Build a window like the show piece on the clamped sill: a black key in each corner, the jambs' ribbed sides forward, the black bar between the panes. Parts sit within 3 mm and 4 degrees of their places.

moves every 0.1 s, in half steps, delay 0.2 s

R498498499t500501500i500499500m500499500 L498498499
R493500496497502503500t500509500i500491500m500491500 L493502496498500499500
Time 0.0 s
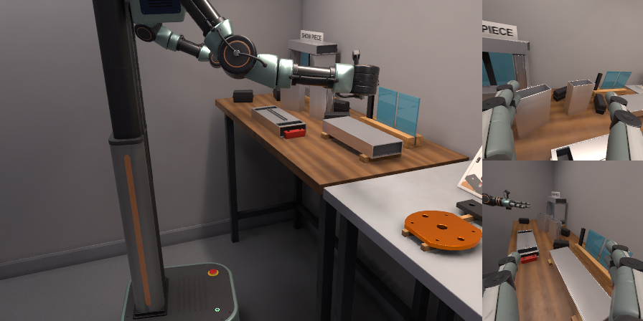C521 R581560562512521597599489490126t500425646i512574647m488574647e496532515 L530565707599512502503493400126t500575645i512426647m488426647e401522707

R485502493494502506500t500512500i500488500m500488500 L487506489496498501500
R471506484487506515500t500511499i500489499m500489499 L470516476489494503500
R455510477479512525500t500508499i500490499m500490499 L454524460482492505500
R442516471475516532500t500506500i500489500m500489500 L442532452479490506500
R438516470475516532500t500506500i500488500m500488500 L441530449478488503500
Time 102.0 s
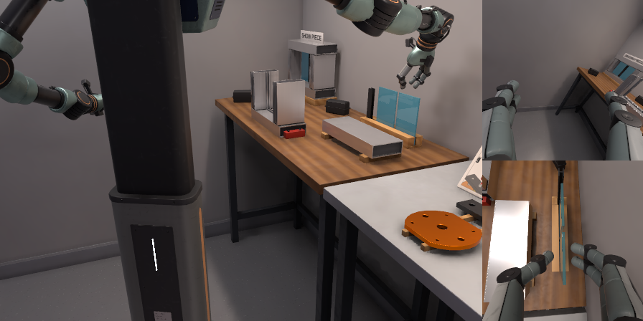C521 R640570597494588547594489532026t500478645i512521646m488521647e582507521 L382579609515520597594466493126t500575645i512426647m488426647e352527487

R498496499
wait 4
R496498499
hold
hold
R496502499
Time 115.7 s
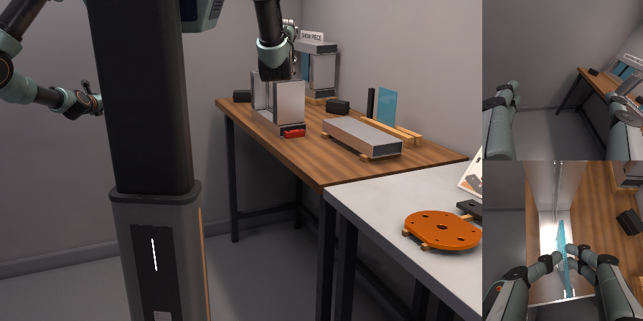C521 R537574653500587549595485526004t500490643i512512645m488511645e523542548 L382579609515520597594466493126t500575645i512426647m488426647e352527487

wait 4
Ri500500499
hold
hold
R501490496t500493501i500506501m500507500
R501480496t500491502i500507502m500510501
R504464495t500491502i500507502
R511452493497498501500
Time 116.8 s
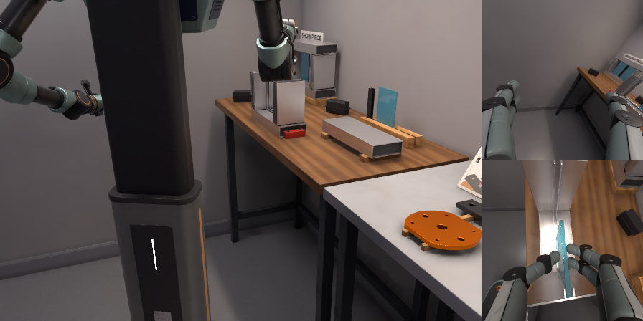C521 R537573653500587549595485526011t500486643i512515645m488514645e523542548 L382579609515520597594466493126t500575645i512426647m488426647e352527487

R531446483t500497501
R553452473496496501500i500502500m500500501
R579468458492496499500t500499500m500500501
R596486449492496499500t500499500i500501500
R607506442492496499500
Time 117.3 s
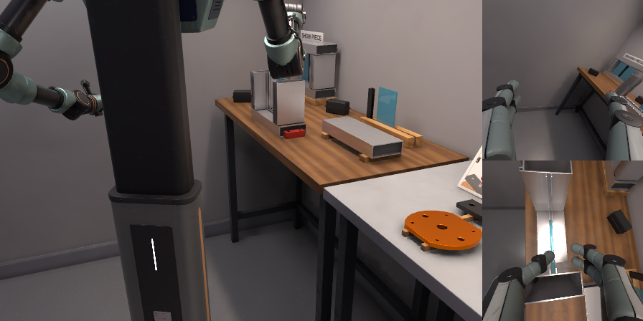C521 R544562649499588547595486529025t500479645i512520646m488521646e531540549 L382579609515520597594466493126t500575645i512426647m488426647e352527487

R607518442492494499500
R592526450494496500500
R575528457494498500500
R552526470496498501500
R531518483
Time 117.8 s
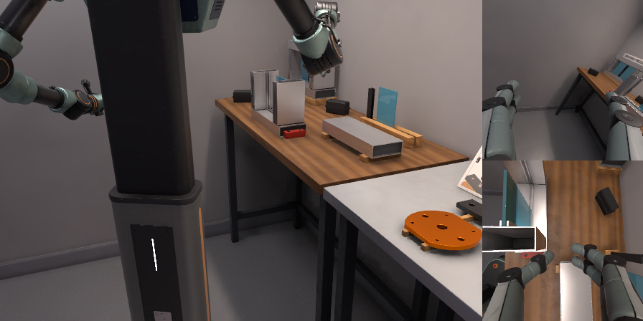C521 R571566635498592540594488533026t500478645i512521646m488521647e553534538 L382579609515520597594466493126t500575645i512426647m488426647e352527487

R511508491498500499500
hold
hold
hold
hold
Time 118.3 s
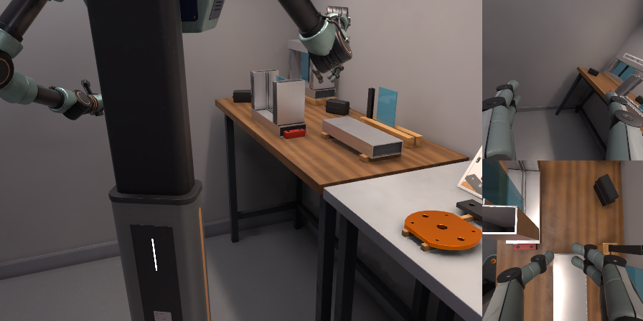C521 R576569632497592538593489534026t500478645i512521646m488521647e558532535 L382579609515521597594466493126t500575645i512426647m488426647e352527487

B501499500
B508494500
B520486500
B532477500
B537473500
B537473499
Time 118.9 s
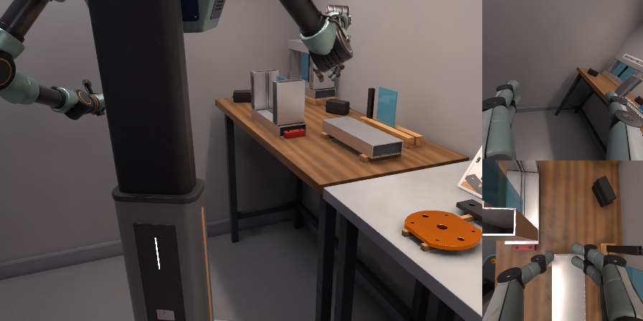C521 R578568634498592539593488534026t500478645i512521646m488521647e561532538 L384579611515520597593465492126t500575645i512426647m488426647e355527490

B527480499
B513490500
hold
hold
R489488490
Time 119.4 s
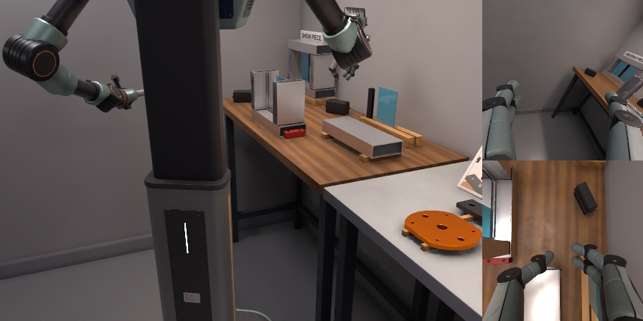C521 R596571651497593537594490534026t500478645i512521646m488521647e575532551 L401579628515521597594466493126t500575645i512426647m488426647e369527503

hold
hold
hold
hold
hold
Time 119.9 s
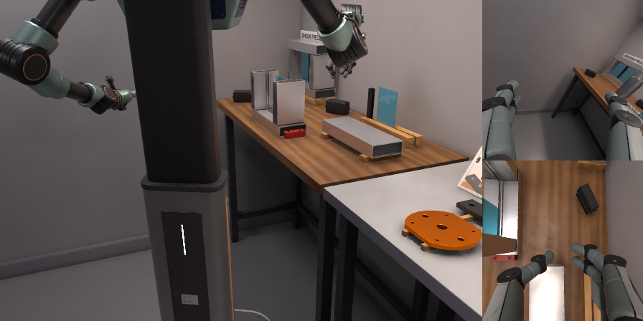C521 R592569648498592538593488534026t500478645i512521646m488521647e574532551 L398579625515520597594466493126t500575645i512426647m488426647e368527503

hold
hold
R508498494
R522500490
R543502476497500501500
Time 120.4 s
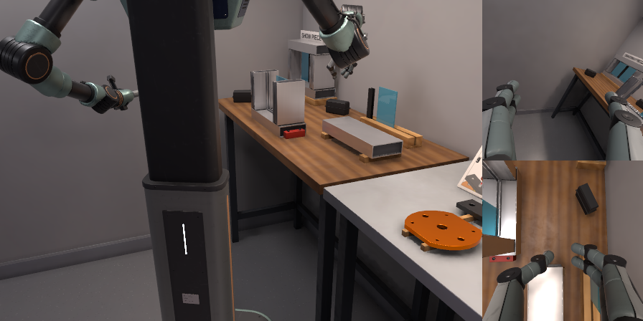C521 R592569648498592538593488534026t500478645i512521646m488521647e574532551 L398579625515520597594466493126t500575645i512426647m488426647e369527503

R560500463
R580498448498500499500
R591498439498500499500
R598500437498502499500
R597502441498504499500
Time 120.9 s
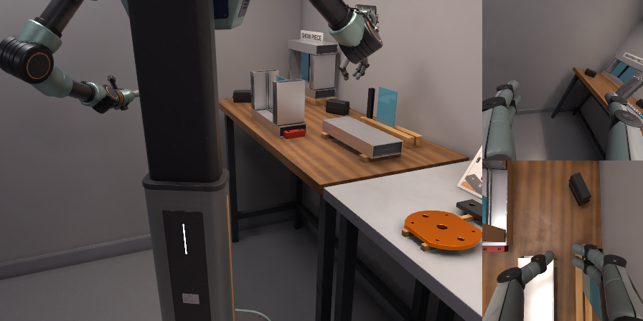C521 R605570641497593537593489534026t500478645i512521646m488521647e583527544 L398579625515521597594466493126t500575645i512426647m488426647e369527503

R584500449501504498500
R569498455501504496500
R546498469
R528498480
R512498489
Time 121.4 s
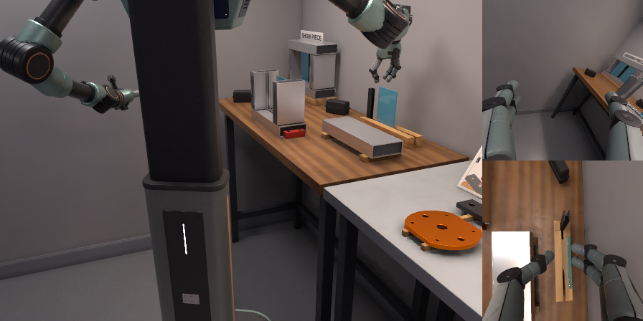C521 R628570627499593536594488532026t500478645i512521646m488521647e594516534 L399579625515520597594466493126t500575645i512426647m488426647e369527503

hold
hold
hold
hold
hold
R496498501
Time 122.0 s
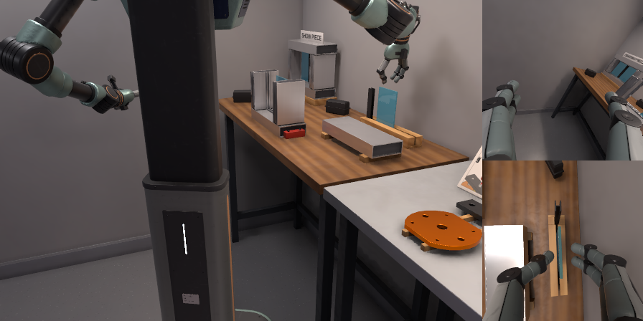C521 R633570624500593536594488531026t500478645i512521646m488521647e595515533 L399579625515520597594466493126t500575645i512426647m488426647e369527503

hold
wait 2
R498502499
R498512499500502500500
R496526499
R496536499t500504500i500496500m500496500
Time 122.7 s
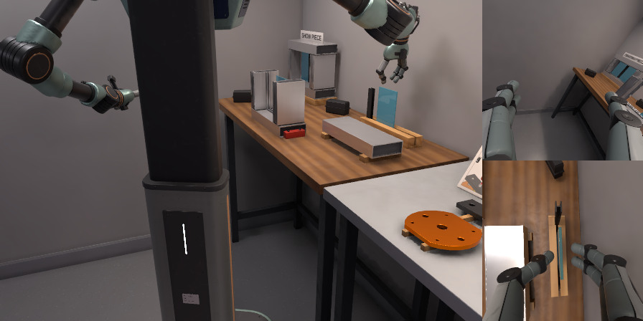C521 R632571625500593536594488531026t500478645i512521646m488521647e594515534 L399579625515520597594466493126t500575645i512426647m488426647e369527503

R498540499i500495500m500495500
R501538498t500505500m500495500
R498530499t500503499m500497499
R499518497t500511496i500492497m500491497
R497506497t500503499i500497499m500497499
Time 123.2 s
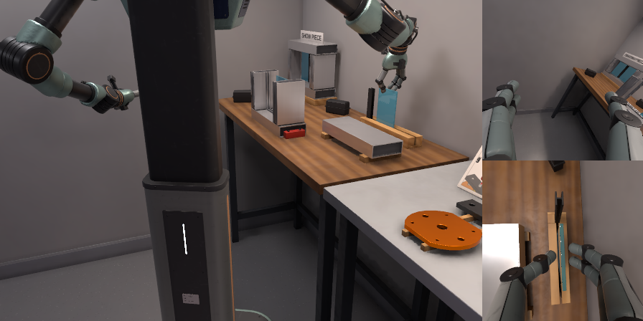C521 R632580625500593536594488531018t500482645i512517646m488517647e591519536 L399579625515520597594466493126t500575645i512426647m488426647e369527503

Rt500509497i500493498m500493498
Rt500498501i500501501m500501501
Rt500504499i500496499m500496499
Rt500515493i500487495m500488495
Rt500526484i500479489m500479489
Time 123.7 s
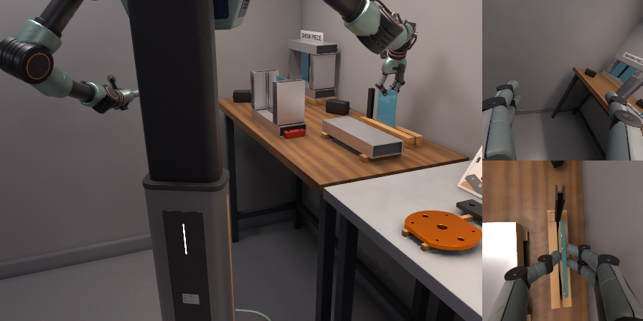C521 R632583625500593536594488531005t500489643i512512645m488511645e590520536 L399579625515520597594466493126t500575645i512426647m488426647e369527503

Ri500480489m500480489
Rt500525484i500478489m500478489
hold
R499496497
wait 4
R499496497
hold
hold
R499488497
R499480497
R499466497
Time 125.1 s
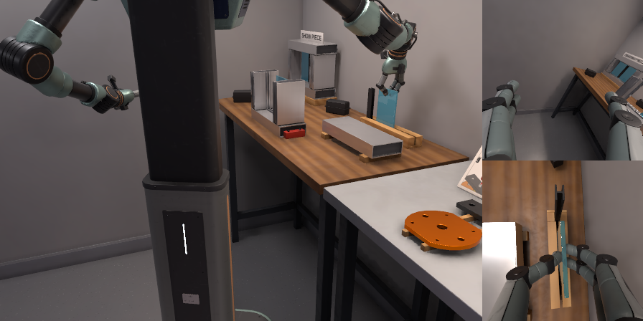C521 R632583625500593536594488531000t500492642i512509645m488508645e590520536 L399579625515520597594466493126t500575645i512426647m488426647e369527503

R494454498
R486440504
R474436510499498502500
R451438522499498504500
R429444536497498503500
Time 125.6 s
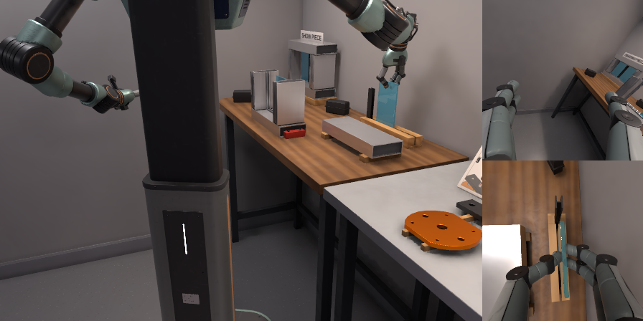C521 R631574625500593536594488530000t500492642i512509645m488509645e593517534 L399579625515520597594466493126t500575645i512426647m488426647e369527503

R409450546496498505500
R399452551496498505500
R395454552
R392454553497498501500
R390452553
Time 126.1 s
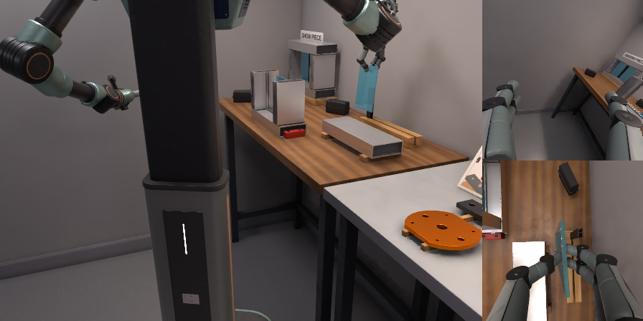C521 R613561635496594533594492532000t500492642i512509645m488509645e589520542 L399579625515521597594466493126t500575645i512426647m488426647e369527503

R392452553499498502500
R392454553499498502500
R392454553
R392454553
R395454552501500498500
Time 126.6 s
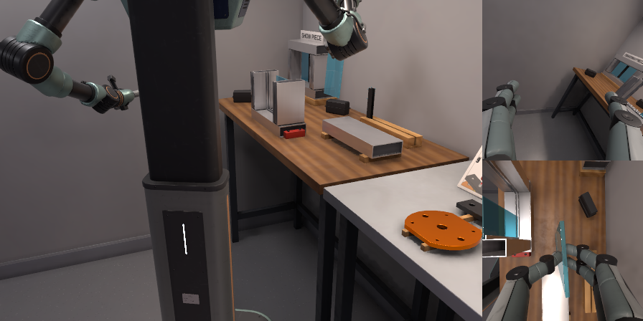C521 R585550650495595532594494534000t500492642i512509645m488509645e573528561 L399579625515520597594466493126t500575645i512426647m488426647e369527503

R393454551
R394454550503502497500
R395454550
R395454550503504497500t500524486m500478488
R400458550503504497500
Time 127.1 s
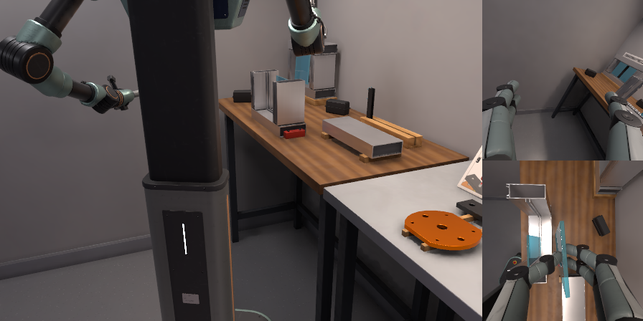C521 R557539664496594533594492533000t500492642i512509645m488509645e548528580 L398579625515521597594466493126t500575645i512426647m488426647e369527503

R407464546505504497500
R428476535
R448488523503502499500
R474498510
R491504501
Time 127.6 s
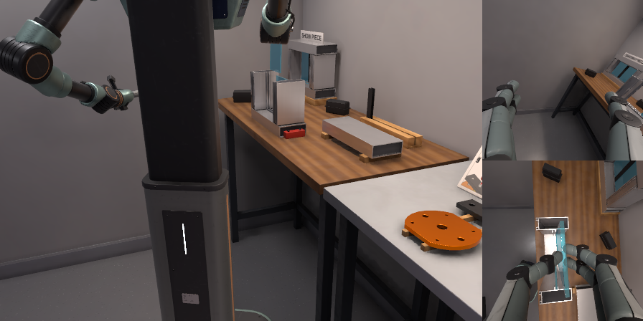C521 R532530677499594535595489530000t500492643i512509645m488509645e525520591 L398579625515521597594466493126t500575645i512426647m488426647e369527503

hold
R503500497502500501500
hold
R501496496
hold
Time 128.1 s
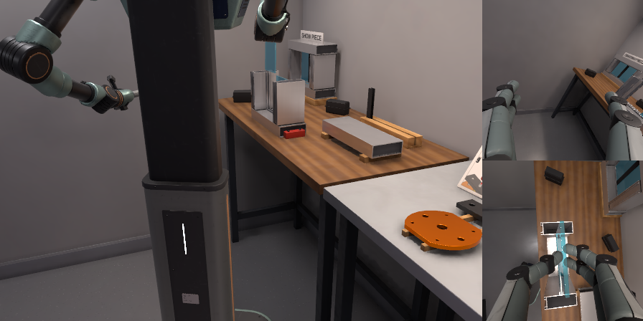C521 R529531679500593536595489530000t500492643i512509645m488509645e522519592 L398579625515521597594466493126t500575645i512426647m488426647e368527503

hold
R504496495
hold
hold
hold
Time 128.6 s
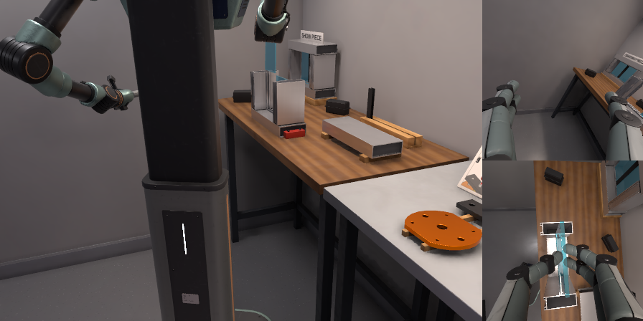C521 R529530679500593536595489530000t500492643i512509645m488509645e522519591 L398579625515521597594466493126t500575645i512426647m488426647e368527503

R501498496
R501500496501502498500
R504502495501502496500
R502504494501502496500
R501506496
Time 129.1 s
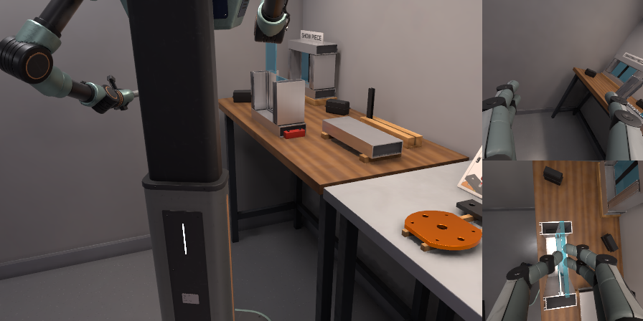C521 R529531679501593536595488529000t500492643i512509645m488509645e522519591 L398579625515521597594466493126t500575645i512426647m488426647e369527503

R501506496
R503506497
R503506497
R501506496
hold
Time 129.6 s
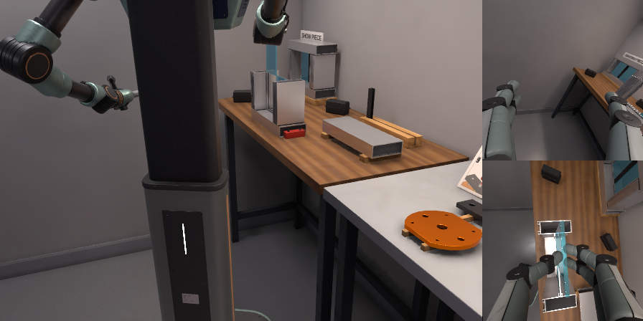C521 R529533679503593537595486528000t500492643i512509645m488509645e521521590 L398579625515520597594466493126t500575645i512426647m488426647e369527503

R501504498
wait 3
R501502498
R501498498
R501492498
R501486498
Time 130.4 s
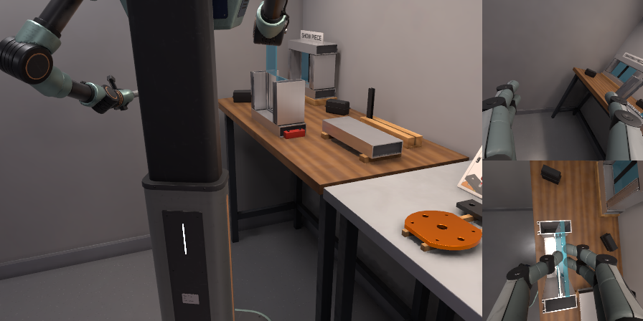C521 R529533679503593537595486528000t500492643i512509645m488509645e521521590 L398579625515520597594466493126t500575645i512426647m488426647e369527503

R501482496
R499484496
hold
R501494496
hold
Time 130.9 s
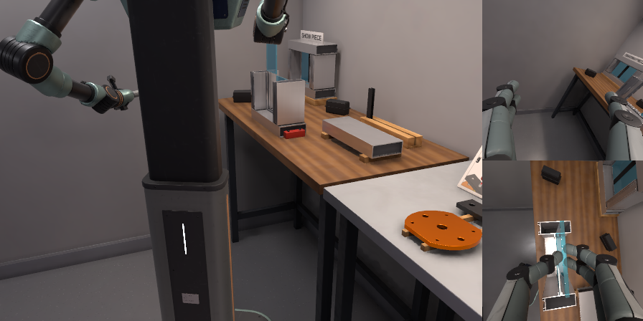C521 R529531679503593536595486528000t500492643i512509645m488509645e521520591 L398579625515521597594466493126t500575645i512426647m488426647e368527503

hold
hold
hold
R501498496
R501500496
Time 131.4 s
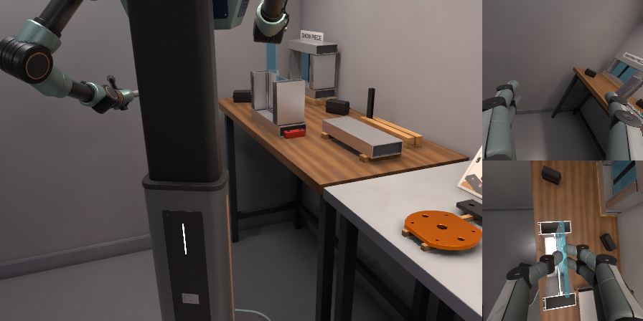C521 R529531679503593536595486528000t500492643i512509645m488509645e521520591 L398579625515521597594466493126t500575645i512426647m488426647e368527503

R501502496501502498500
R501504496
R501506496500500500500
R501506496
R501506496
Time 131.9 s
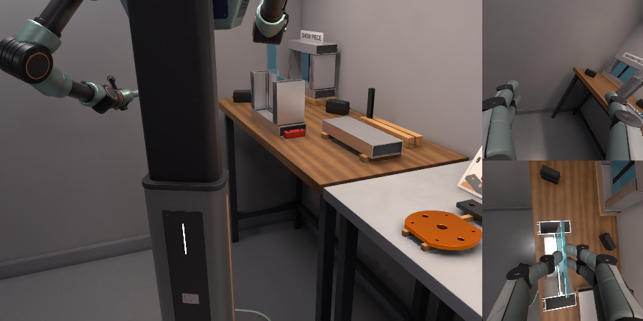C521 R529532679504593537595486527000t500492643i512509645m488509645e521520591 L398579625515520597594466493126t500575645i512426647m488426647e368527503

R501504496
R501502496
hold
hold
hold
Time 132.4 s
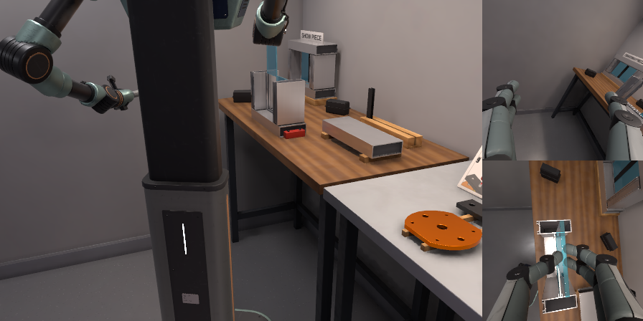C521 R529534679503593536595486528000t500492643i512509645m488509645e521521590 L398579625515521597594466493126t500575645i512426647m488426647e369527503

R501508496
R501524496
R501546496
R501564496
R501572496
R499572497
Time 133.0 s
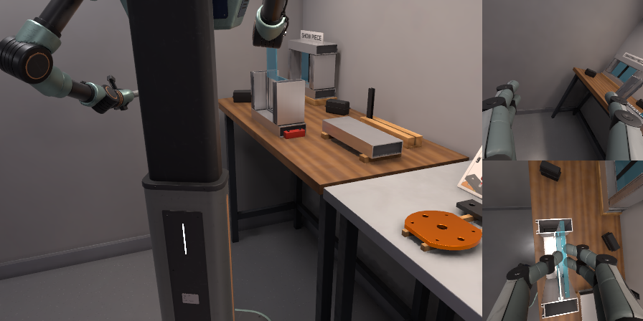C521 R529540679503593536595486528000t500492643i512509645m488509645e521523588 L398579625515521597594466493126t500575645i512426647m488426647e369527503

R499574497
R499572497
R501568496
R501562496
R501546496
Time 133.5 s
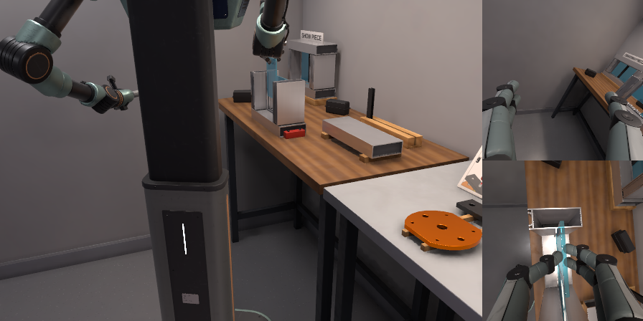C521 R529560679503593536595486528000t500492643i512509645m488509645e520530582 L398579625515521597594466493126t500575645i512426647m488426647e369527503

R499532496
R501518498
R501510498
R499506497
R497506497
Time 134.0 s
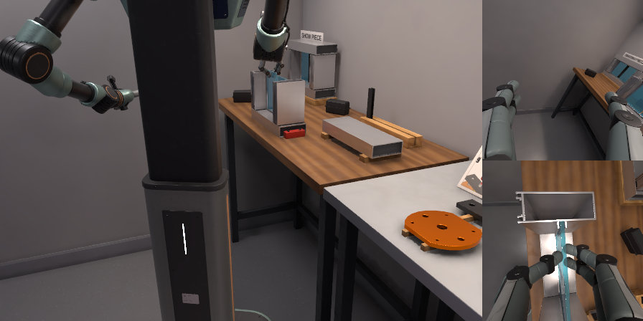C521 R529572679503593536595486528000t500492643i512509645m488509645e521532579 L398579625515521597594466493126t500575645i512426647m488426647e369527503

hold
R499500497
hold
hold
R501496498
hold
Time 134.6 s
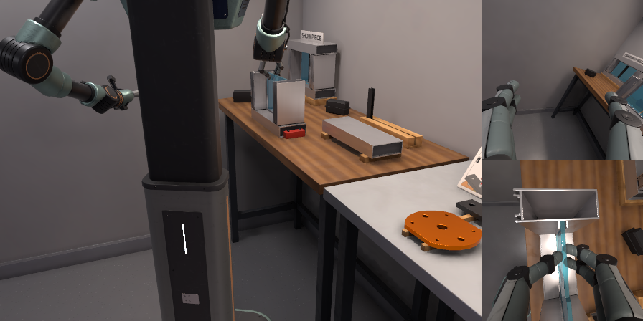C521 R529574679503593537595486528000t500492643i512509645m488509645e521532579 L398579625515520597594466493126t500575645i512426647m488426647e369527503

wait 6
R501498496t500517491i500484492m500483492
R501500496t500505498i500495498m500495498
R499502496t500499500i500501500m500501500
Rt500498500i500502500m500502500
R501502498
hold
hold
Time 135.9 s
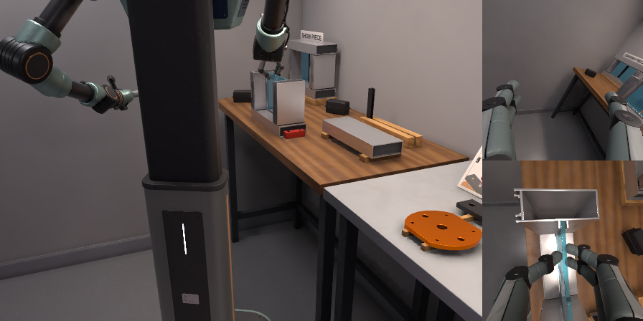C521 R529574679503593537595486528004t500490643i512512645m488511645e520532579 L398579625515520597594466493126t500575645i512426647m488426647e369527503

hold
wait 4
R501490498t500495500i500505500m500505500
R501480496t500487502i500511501m500512501
R506464496500498500500t500487502i500511501m500512501
R514452494499498502500t500490502i500508501
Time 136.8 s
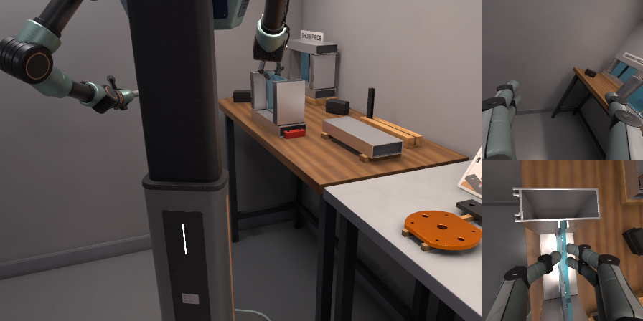C521 R529574679503593536595486528007t500489643i512513645m488512645e521532579 L398579625515520597594466493126t500575645i512426647m488426647e369527503

R537448489497494503500
R562456482496490505500m500502500
R592472475496488507500
R611492469496488511500t500499500i500501500
R626504463498488512500
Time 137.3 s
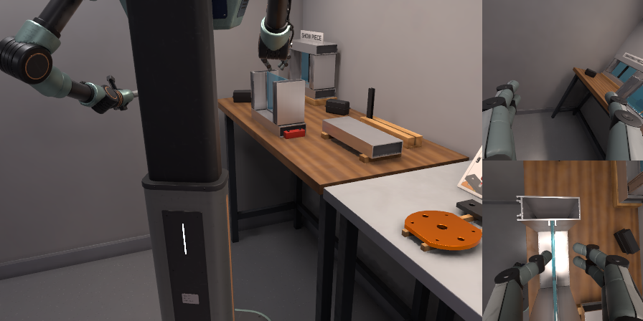C521 R535563677500594535594488532032t500475645i512524646m488524646e527531581 L398579625515520597594466493126t500575645i512426647m488426647e369527503

R624514460500490513500
R623518458501494511500
R621520457503496509500
R619518459505500510500
R619518459508502509500
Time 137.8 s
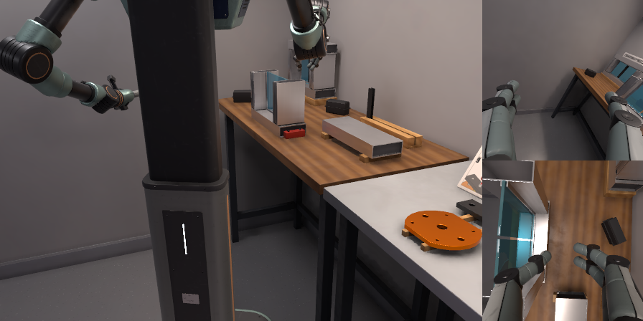C521 R566565668488594533591498541033t500474646i512525646m488525646e554531574 L398579625515520597594466492126t500575645i512426647m488426647e368527503

R617516458510502508500
R620516455512504508500
R618512454513506506500
R618512454513508504500
R604510458514508502500
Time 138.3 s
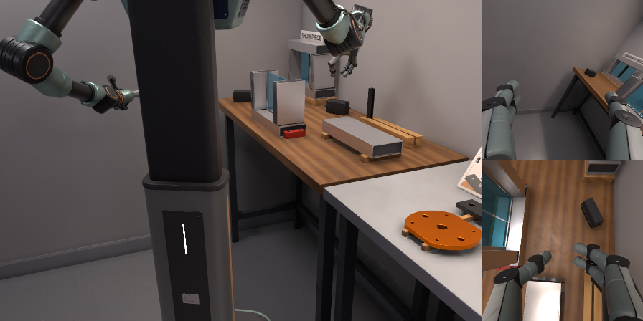C521 R597570658480590540592502540033t500474646i512525646m488525646e575525563 L398579625515520597594466493126t500575645i512426647m488426647e368527503

R592508463515508501500
R563504474511508499500
R537500485506506500500
R515498492
R503498497
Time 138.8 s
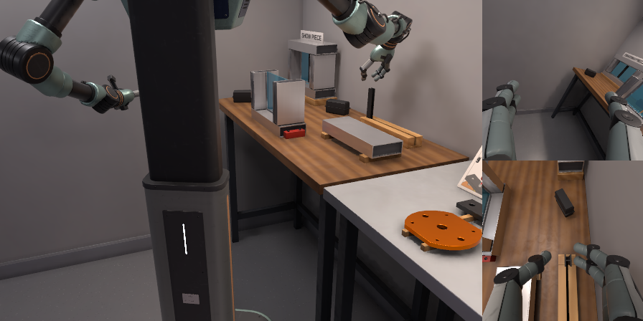C521 R623572648481584551594500534033t500474646i512525646m488525646e586518555 L399579625515520597594466493126t500575645i512426647m488426647e369527503

hold
hold
hold
hold
hold
R494498498
